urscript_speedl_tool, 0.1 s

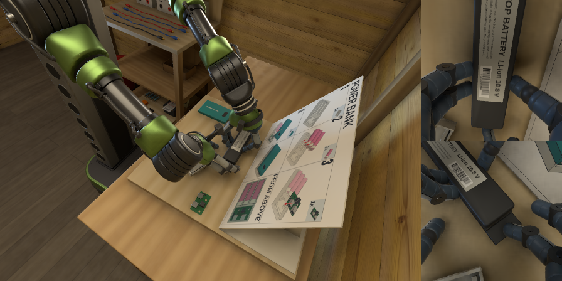R 82 511 352, 67 70 24, 45 -13 -88, 76, tips 0 -59 146, 12 49 147, -12 19 145. L 126 507 403, 0 100 1, 87 0 -49, 33, tips 0 25 144, 12 -25 146, -12 -25 146. Base. Camera 555, 6 77 63, 100 -8 0

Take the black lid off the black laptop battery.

speedl(in_tool([0.003, -0.003, 0.000, 0.00, 0.00, 0.00]), a=5) # right
rq_move(93) # right
set_thumb([0.000, 0.000, 0.000]) # right
set_index([0.000, 0.000, 0.000]) # right
set_middle([0.000, -0.034, 0.001]) # right
speedl(in_tool([0.003, 0.000, -0.013, 0.00, 0.00, 0.00]), a=5) # left
rq_move(217) # left
set_thumb([0.000, 0.000, 0.000]) # left
set_index([0.000, 0.000, 0.000]) # left
set_middle([0.000, 0.000, 0.000]) # left
set_base([0.000, 0.000, 0.00])
